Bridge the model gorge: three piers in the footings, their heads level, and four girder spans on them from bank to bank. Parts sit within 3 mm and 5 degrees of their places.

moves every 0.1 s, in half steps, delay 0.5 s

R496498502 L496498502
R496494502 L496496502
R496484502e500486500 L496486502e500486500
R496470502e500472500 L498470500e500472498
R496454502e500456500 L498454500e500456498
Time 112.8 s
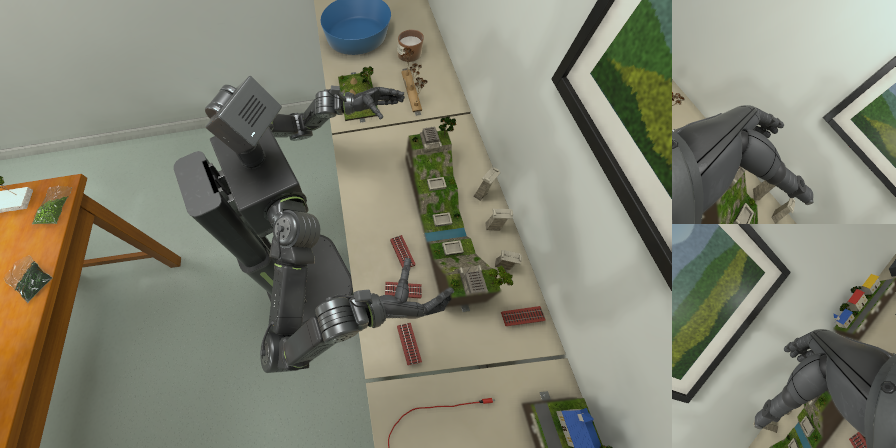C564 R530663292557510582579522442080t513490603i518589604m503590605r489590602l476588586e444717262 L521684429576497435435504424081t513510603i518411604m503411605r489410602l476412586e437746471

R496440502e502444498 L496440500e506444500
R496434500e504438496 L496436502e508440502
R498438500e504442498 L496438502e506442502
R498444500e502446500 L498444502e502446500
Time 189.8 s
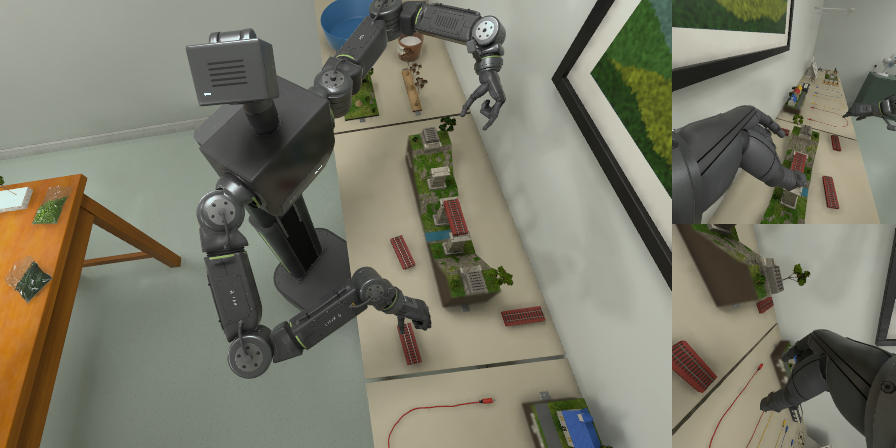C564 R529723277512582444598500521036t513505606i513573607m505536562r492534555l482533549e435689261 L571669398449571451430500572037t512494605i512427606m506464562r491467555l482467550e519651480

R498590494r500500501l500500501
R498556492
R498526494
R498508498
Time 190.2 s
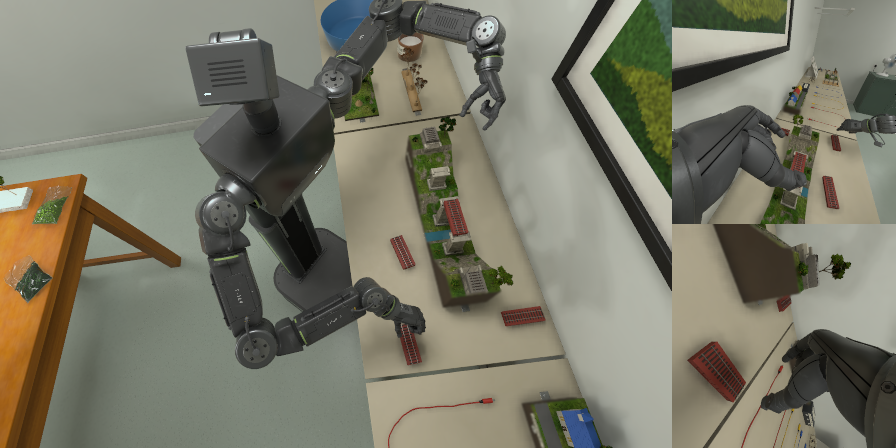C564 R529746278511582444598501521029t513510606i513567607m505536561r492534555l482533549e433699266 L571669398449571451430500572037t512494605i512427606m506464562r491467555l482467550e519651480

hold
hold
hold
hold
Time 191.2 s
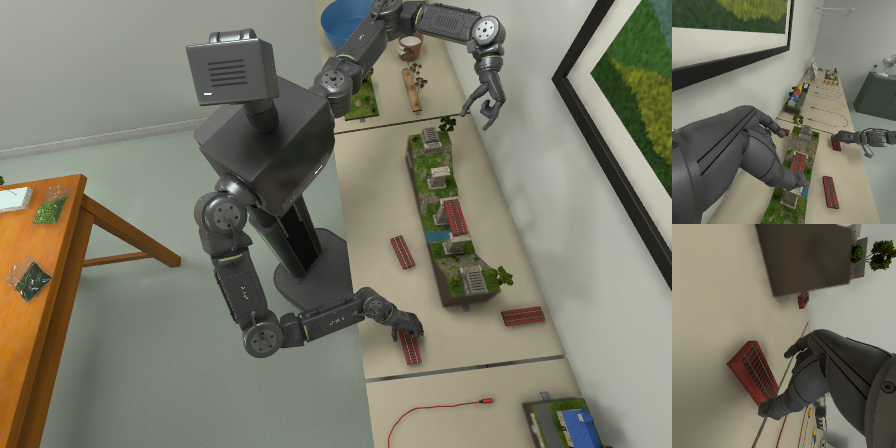C564 R529764277512582444598500521047t513499604i513580605m505536562r492534555l482533550e433706272 L572669398449571451430500572037t512494605i512427606m506464562r491467555l482467550e519651480

R498516492500500498500t500504500i500495500
R498508496t500504500i500495500
Rt500504500i500495500
Rt500504500i500495500
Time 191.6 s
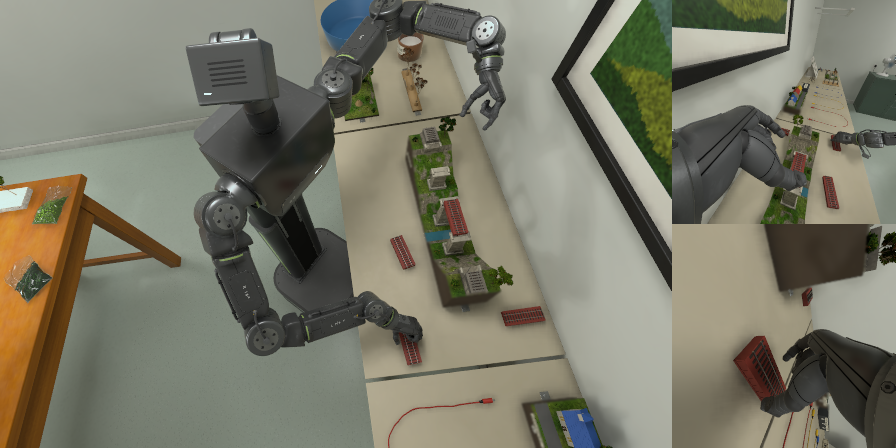C564 R529768275512582444598500521038t513504604i513573605m505536562r492534555l482533550e434707274 L572669398449571451430500572037t512494605i512427606m506464562r491467555l482467550e519651480

Rt500499500i500499500
Rt500507499i500494499m500500499r500500499
Rt501514498i501487497m501500497r500500497l500500498
Rt501519497i502483496l501500498
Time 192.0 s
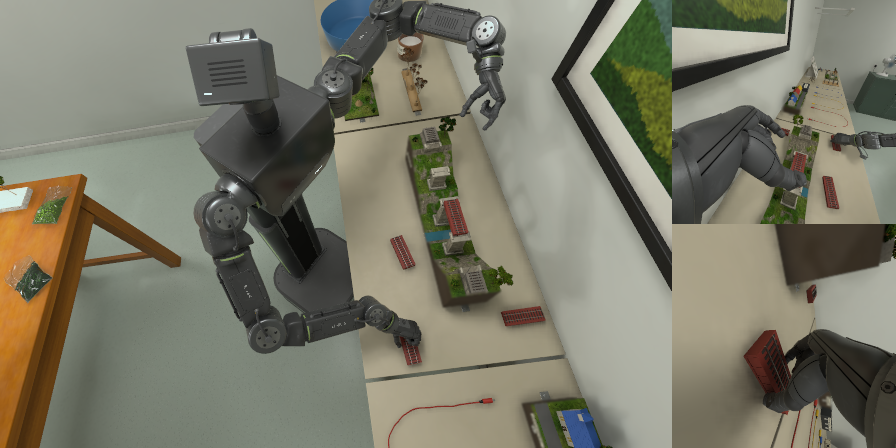C564 R530773273512582444598500521029t513510604i513566605m505536562r492534555l482533550e434708275 L572669398449571451430500572037t512494605i512427606m506464562r491467555l482467550e519651480

R498488500i502483496m500500497
R496470500502498500500t501519497i502482496m500500497r500500498l501501498
R498444498r500500498
R498418500502496500500m500500497r500500498l500500498
R498396500502494500500e495450458
R498380502504492502500m500500497r500500498l500500498
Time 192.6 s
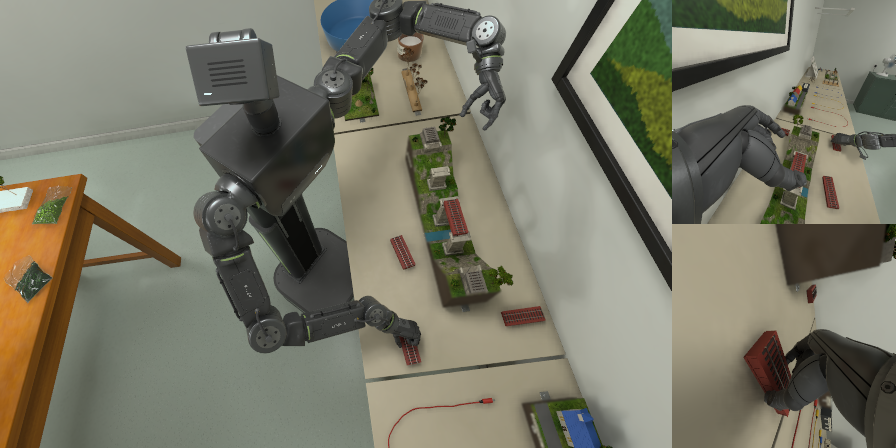C564 R530773273512582444598500521025t513512604i513563605m505536560r492534554l482533549e434708275 L572669398449571451430500572037t512494605i512427606m506464562r491467555l482467550e519651480

R502372508504492502500
R509370516504494502500
R517376531m500501499r500501498l500501499
R530386551504496500500
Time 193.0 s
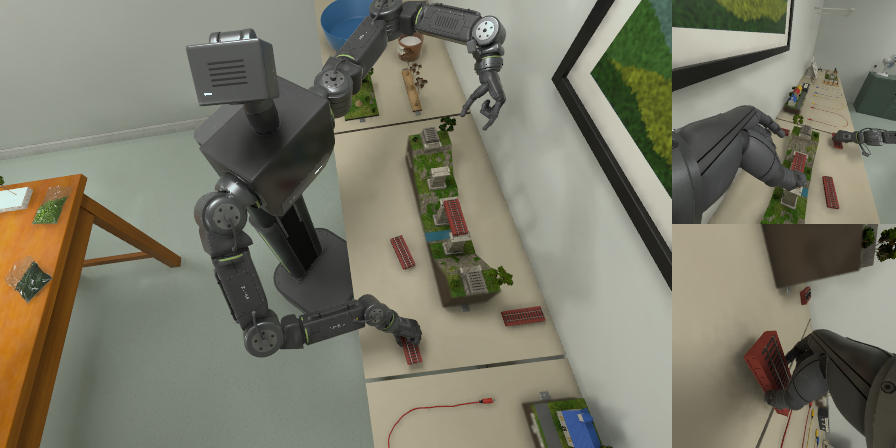C564 R530766273513582445598500522024t513513604i512562605m505536557r492534551l482534546e433705272 L572669398449571451430500572037t512494605i512427606m506464562r491467555l482467550e519651480

R542404573502498500500
R553424588502500500500e589488523
R561444600r499501499l500501499e601494539
R565458604500504500500
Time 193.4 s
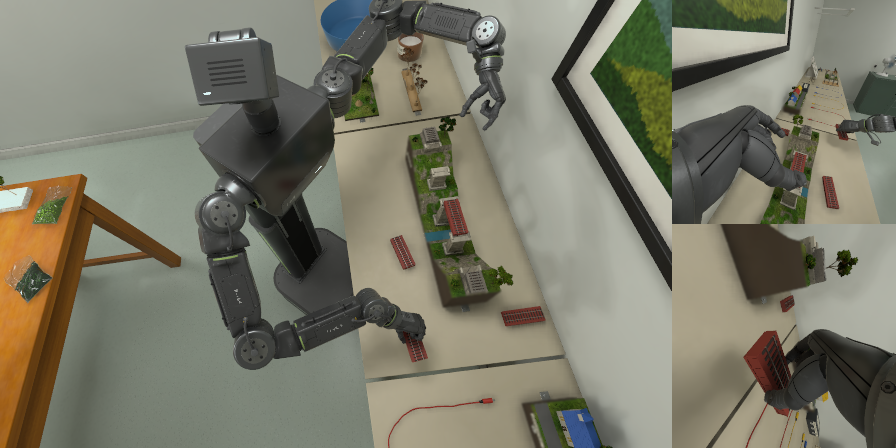C564 R530745274515583447597500526024t513513604i512562605m505536554r492534549l482534544e433696265 L571669398449571451430500572037t512494605i512427606m506464562r491467555l482467550e519651480

R570468606500506500500
R572476608498506500500
R574484608498508498500e607486582
R576490608498510498500e609460582
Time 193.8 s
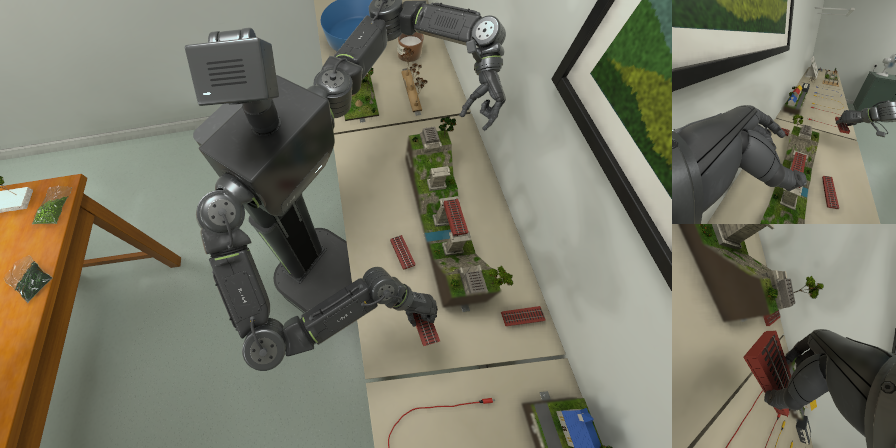C564 R537728285515584448596499527025t513513604i512562605m505537553r492535548l482535544e442692265 L571669398449571451430500572037t512494605i512427606m506464562r491467555l482467550e519651480

R578494605498510498500e609436584
R579500603498510498500e605424597
R575510596496510498500e588440607
R565522582496510496500e568466612
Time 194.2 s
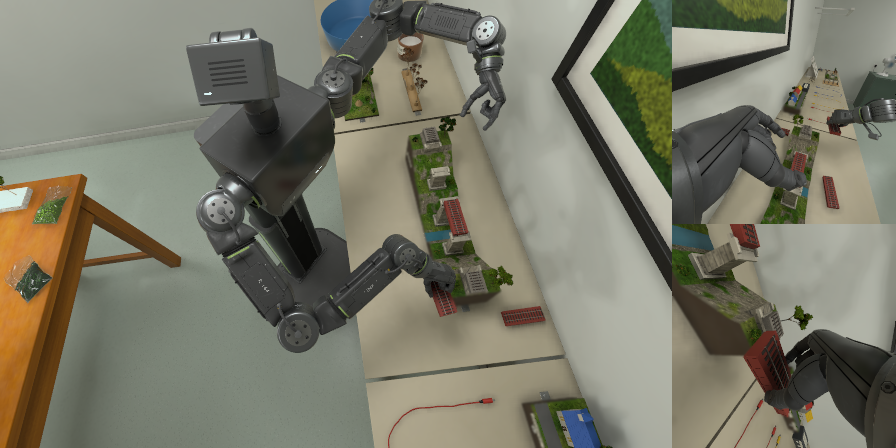C564 R548723300513584448597500525025t513513604i512562605m505537553r491536547l482536543e461692275 L572669398449571451430500572037t512494605i512427606m506464562r491467555l482467550e519651480

R546534560498510496500
R525540535
R508534514500504498500
hold
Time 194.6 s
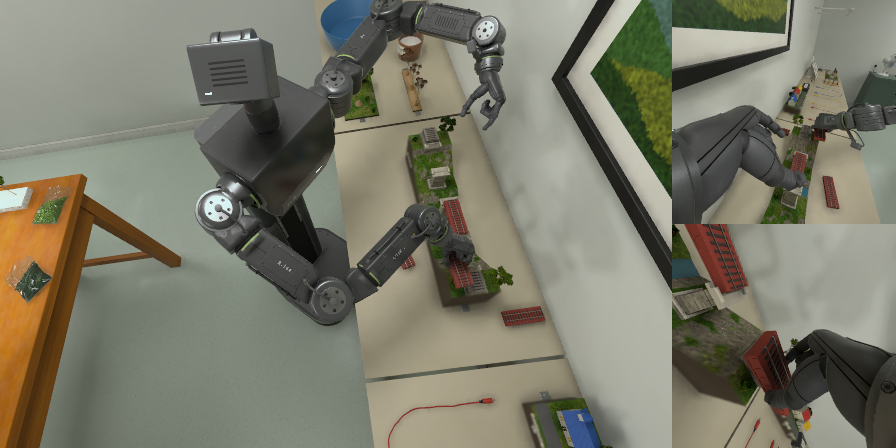C564 R563722321510583446598501518025t513513604i512562605m505537553r491536547l482536543e479684290 L572669398449571451430500572037t512494605i512427606m506464562r491467555l482467550e519651480

R498508498
hold
R496500500
hold
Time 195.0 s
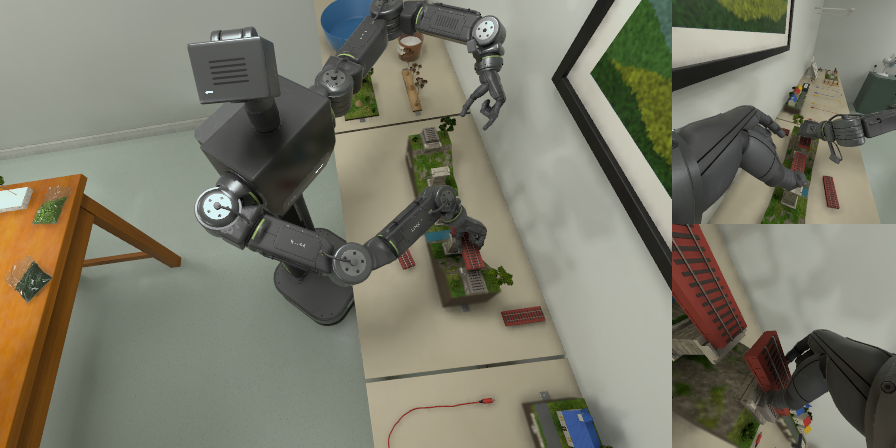C564 R573726333507582443599500512025t513513604i512562605m505537553r491536547l482536543e488680306 L572669398449571451430500572037t512494605i512427606m506464562r491467555l482467550e519651480

hold
R494504500
R494510500500498502500
R494516500
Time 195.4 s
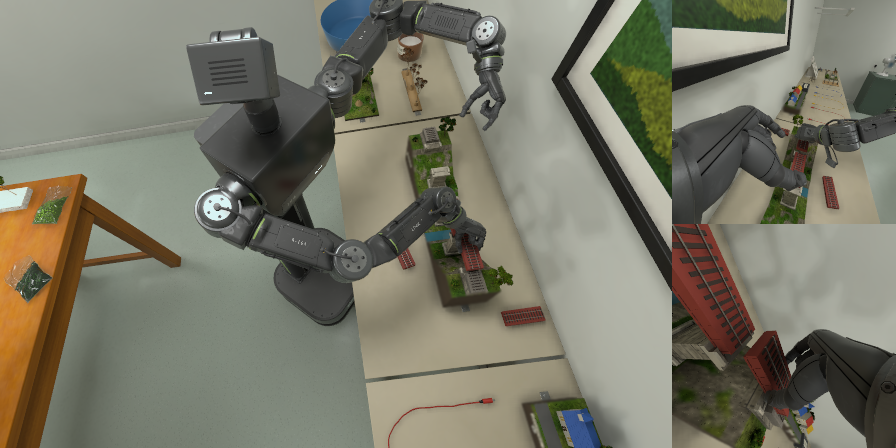C564 R574729333507582443599499512025t513513604i512562605m505537553r491536547l482536543e488681308 L571669397449571451430500572037t512494605i512427606m506464562r491467555l482467550e519651480

R496518500
R496520500t500519497r500501500
R496518500
R496516500
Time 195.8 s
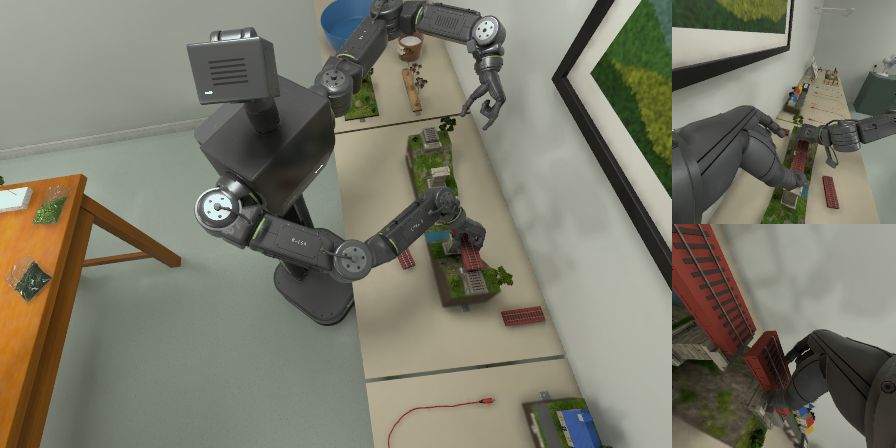C564 R573730333507582443599499512025t513513604i512562605m505537553r491536547l482536543e488682308 L572669398449571451430500572037t512494605i512427606m506464562r491467555l482467550e519651480

R496512500
hold
hold
hold
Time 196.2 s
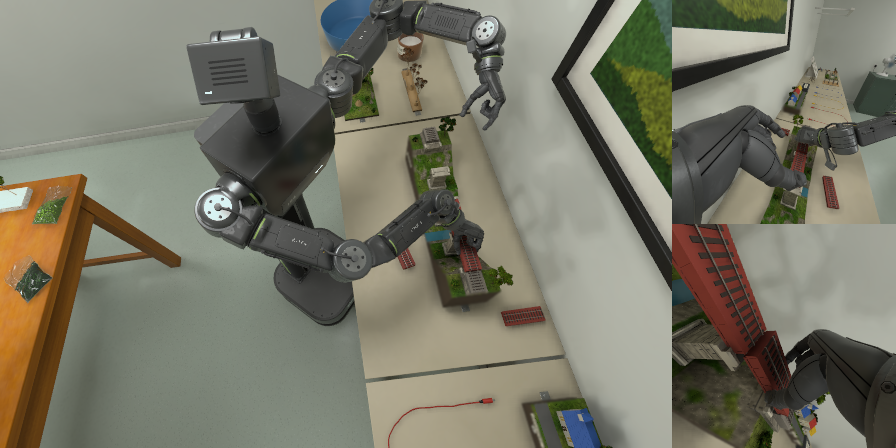C564 R573733333507582443599500512025t513513604i512562605m505537553r491536547l482536543e488683309 L572669398449571451430500572037t512494605i512427606m506464562r491467555l482467550e519651480

hold
R496500498t500509499i501490499
Rt500499500i500499500
Ri500501500
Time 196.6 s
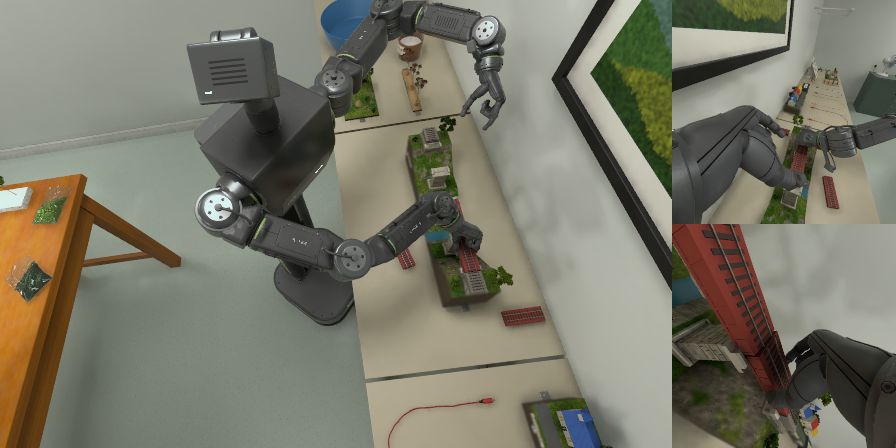C564 R573735333507582443599500513024t512513605i512563605m505537553r491536547l482536543e488684309 L572669398449571451430500572037t512494605i512427606m506464562r491467555l482467550e519651480

Rt500499500i500501500
Rt500499500i500502500
Rt500497500i500502500
Rt500493500i500508500m500499503r500499503l500498502
Rt500495500m500500505l500499502
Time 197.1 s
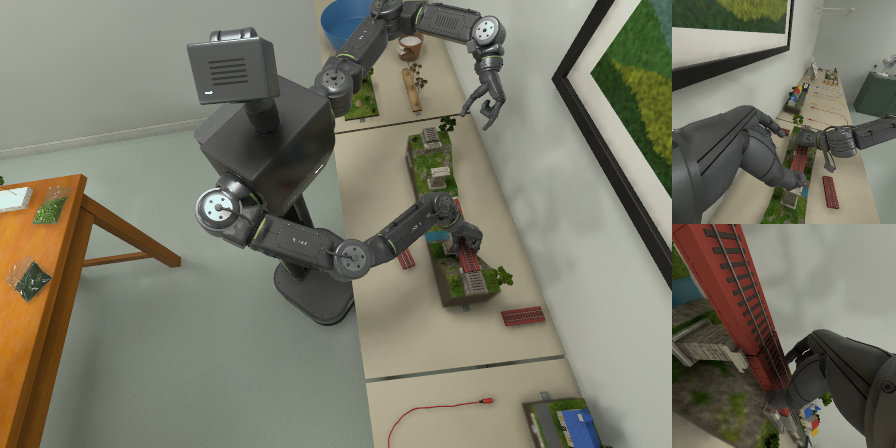C564 R573736333507582443599500513026t512512605i512563605m505537553r491536547l482536543e487684309 L572669398449571451430500572037t512494605i512427606m506464562r491467555l482467550e519651480

Rm500500505r500498506l500499503
Rt501500500m500500505r500500503
R494488502502500500500t501494500i501506500m500500504r500501503l501498503
R492472506508500500500i501507500m500500503r500500502l501498503
R478450503514502502500m500500502r500500502l501499503
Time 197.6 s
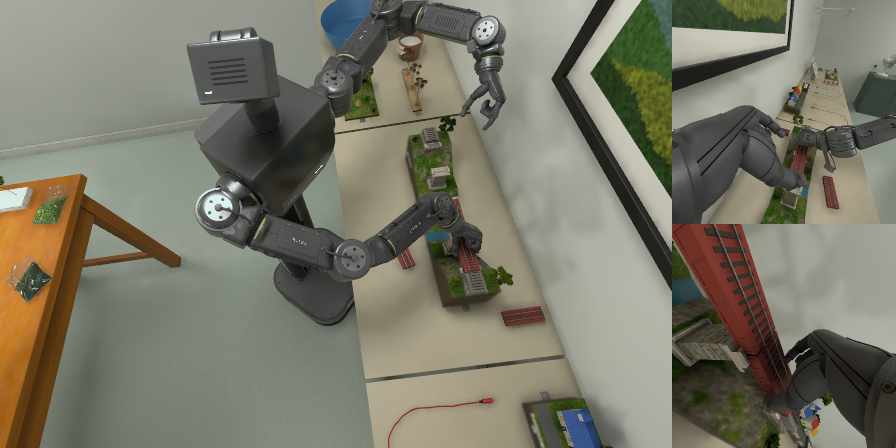C564 R573736333507582443599500513034t512506605i512570606m505537555r491536548l481534544e487684309 L572669398449571451430500572037t512494605i512427606m506464562r491467555l482467550e519651480

R456430491522504503500i500502500e490468432
R429430476532506505500r500499501e481450401
R403442465538510505500e466438379
R389470462542514507500l500500501e452436378
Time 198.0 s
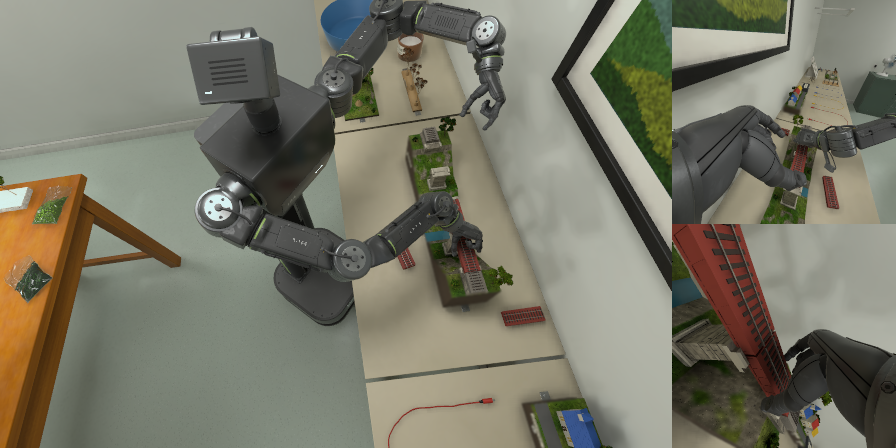C564 R573735333507582444599500513042t513502605i512576606m505537561r491535553l482533547e487684309 L572669398449571451430500572037t512494605i512427606m506464562r491467555l482467550e519651480

R385496464544516507500e444446390
R389518470544518507500e439470408
R395532473544520505500e429502420
R401540477542524503500e422528431
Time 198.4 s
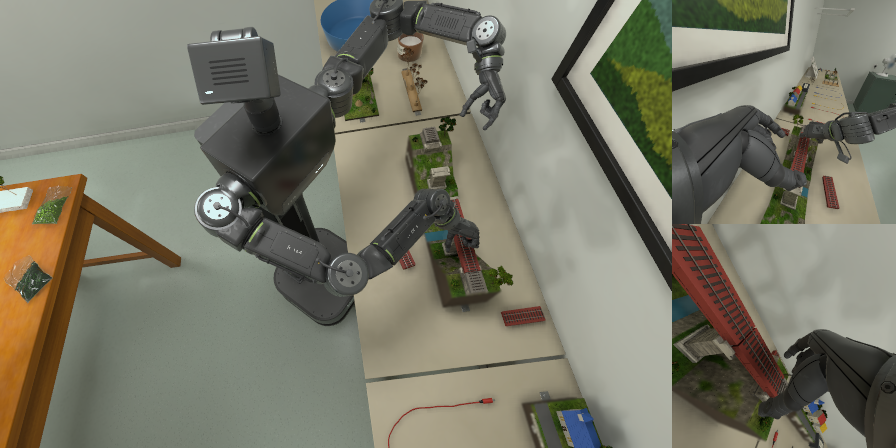C564 R566725332505589456599500510047t513499605i513580606m505537562r492534555l482532549e486680299 L572669398449571450430500572037t512494605i512427606m506464562r491467555l482467550e519651480

R407544479542526501500e418540441
R411546479540526499500e412548449
R415546481538528497500
R415544483538528495500
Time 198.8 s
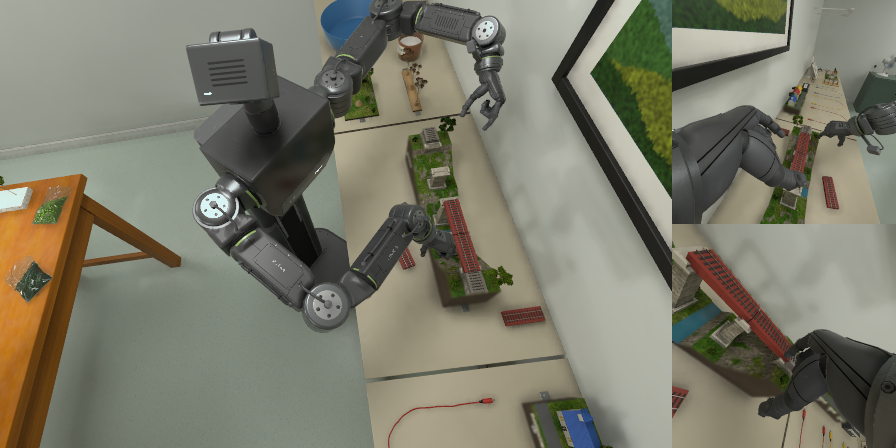C564 R547724327500598479600500502047t513499605i513580606m505537562r492534555l482532550e476671279 L571669398449571450430500572037t512494605i512427606m506464562r491467555l482467550e519651480

R417544483536530493500e395560471
R417544483534530491500e389558478
R415542483532532491500
R413540483532532489500
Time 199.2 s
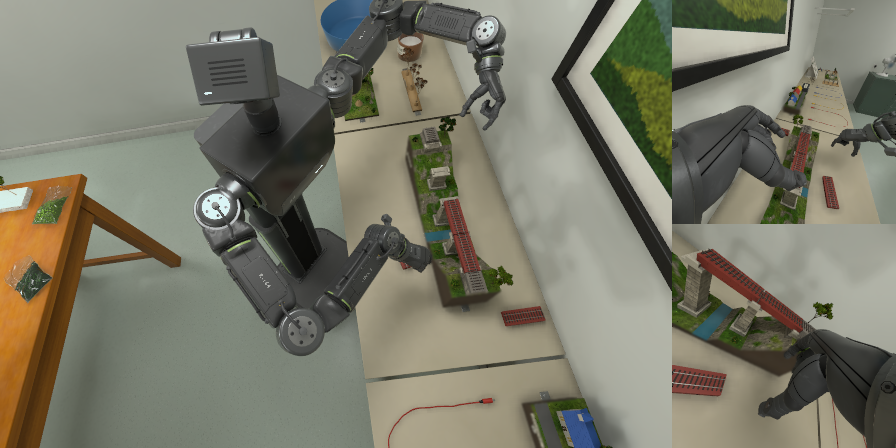C564 R532732325500600503599501487047t513499605i513580606m505537562r492534555l482532550e462677268 L572669398449571450430500572037t512494605i512427606m506464562r491467555l482467550e519651480

R411540483532532487500
R407538483530534485500
R401536481528534485500
R395530481524532485500
